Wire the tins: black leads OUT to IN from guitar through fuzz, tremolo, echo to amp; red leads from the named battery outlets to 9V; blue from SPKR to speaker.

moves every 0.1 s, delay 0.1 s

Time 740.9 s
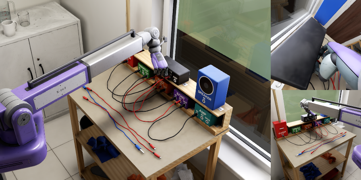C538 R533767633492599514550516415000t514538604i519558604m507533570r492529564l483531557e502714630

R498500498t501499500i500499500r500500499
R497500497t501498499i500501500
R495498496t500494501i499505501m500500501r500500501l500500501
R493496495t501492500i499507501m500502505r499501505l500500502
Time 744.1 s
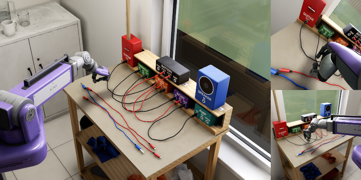C538 R450785640493600506585503552004t517531604i518565605m506536587r492531578l482532570e422731597

R475522507502482500500
R478521507502484501500
R482520505502488501500
R487517501501492500500
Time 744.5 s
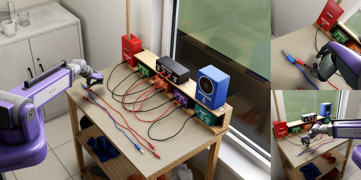C538 R440794644492600506570501572004t517531604i518565605m506536587r492531578l482532570e418738595

R493510500
R497503499
hold
hold
hold
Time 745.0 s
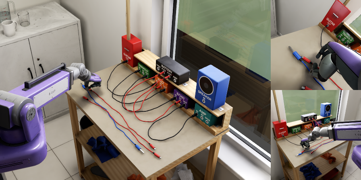C538 R438798644492600506566500575004t517531604i518565605m506536587r492531578l482532570e417742595

R500500501501497500500
R499502502501494500500
R499503503501491500500
R498504503501491501500
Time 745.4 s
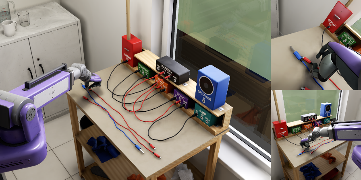C538 R437799645492599507562500578004t517531604i518565605m506536587r492531578l482532570e417743595

R496507503500494500500
R495510503500497500500
R495511502
R497511501
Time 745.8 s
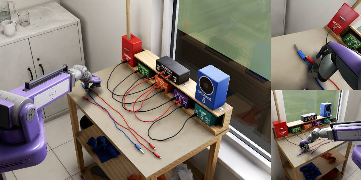C538 R436802646491599506556500583004t517531604i518565605m506536587r492531578l482532570e418746595

R499510500
R500508500
R500504499
Rt500499501i500498500
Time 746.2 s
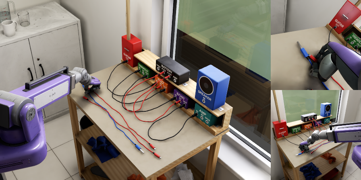C538 R435806647491599506556500583004t517531603i518565605m506536587r492531578l482532570e418749596

Ri500495499
hold
Ri501495499
Ri501495499
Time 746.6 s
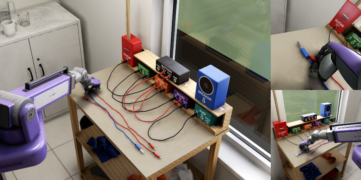C538 R435806647491599506556500583002t517531602i519560604m506536587r492531578l482532570e418749596

hold
Ri500496499
Ri500499500
Rt500502501i500498499m500500499r500500499l501500499
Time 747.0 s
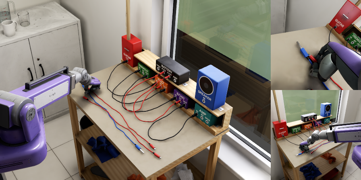C538 R435806647491599506556500583000t517531602i519556603m506536587r492531578l482532570e418749596

Rt501504500i501496497m500498496r500499496l501499496
Rl502499496
Rm500498496r500499496l502499496
Rt500503500i501496498m500498496r500499496l501499496
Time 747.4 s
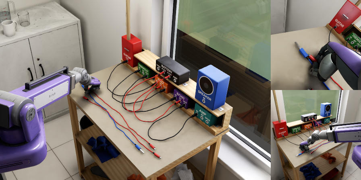C538 R435806646491599506556500583000t518533603i519556603m507535584r492531575l483531567e418749596

Rm500498496r500499496l501499496
Rm500499496r500499496l501500497
Ri501495498m500499496r500499496l501500497
hold
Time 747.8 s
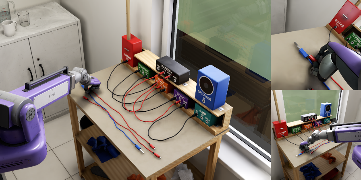C538 R435806646491599506556500583000t518535603i520556603m507533579r492529571l484530562e418749596

Rt500503499m500499496r500499496l500500498
hold
hold
Ri500494496m500501498r500500497
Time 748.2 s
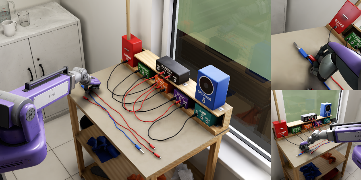C538 R435805646491599506556500583000t518535604i520556604m507532575r492528568l483530559e418749596

hold
R501502501t501509495i502488493m500501500r499501499l501501502
R501500501t502517489i504482486
R501497501t503523483i506477480m501500500r499501498l501500501
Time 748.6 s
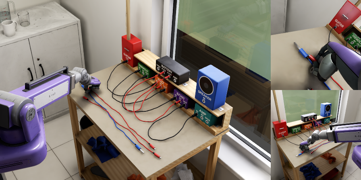C538 R435805646491599506556500583000t518536604i519555603m507533574r492529567l483531559e418749596

R501494500t503524482i506478480m500500498l500500499
R502488498500501500500t503525481m500500497r500500496l500500498
R505481495500503500500i506478479r500500496
R509480494500508500500t503524480m500500498l501500499
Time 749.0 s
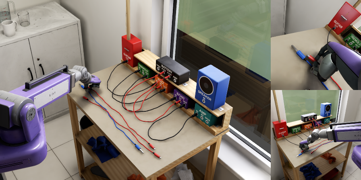C538 R436802646491599506557500582000t518536605i519555603m507533572r492529566l483531558e418747596

R512484496500514500500
R514490498499518501500
R516493499499520501500
R518496500499520501500
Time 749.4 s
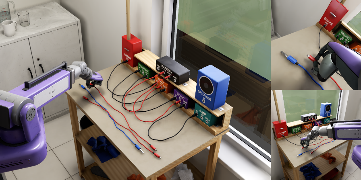C538 R441797645491599507572501569000t518537605i519555604m507533570r492529564l483531557e418741596

R519498500499520500500
R519498500499520501500
R519497500499520501500
R519497500499520501500
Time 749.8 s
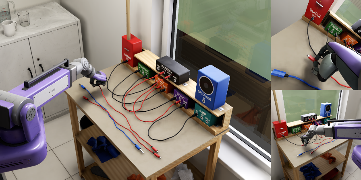C538 R448796646492599508589504546000t518537605i519555604m507533570r492529564l483531557e420740601

R519498500499520501500
R519498501499520501500
R519498501499520501500
R519497501499520501500
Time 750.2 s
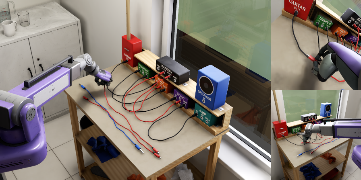C538 R456795646492599509598506519000t518537605i519555604m507533570r492529564l483531557e423740608

R519497500500520501500
R519497501500521501500
R519498501500521501500
R518498501499519501500
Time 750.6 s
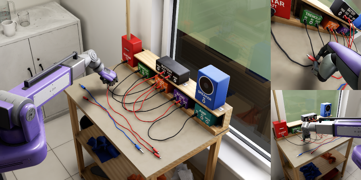C538 R464794647493599511599508490000t518537605i519555604m507533570r492529564l483531557e428739616

R517498500499517501500
R515498500500515501500
R512498500500511500500
R508498500500506500500
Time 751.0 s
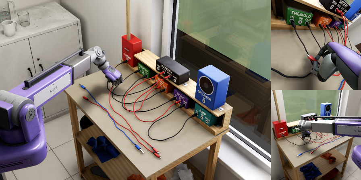C538 R471794648495599512594509467000t518537605i519555604m507533570r492529564l483531557e435738624

hold
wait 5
R499499499
hold
hold
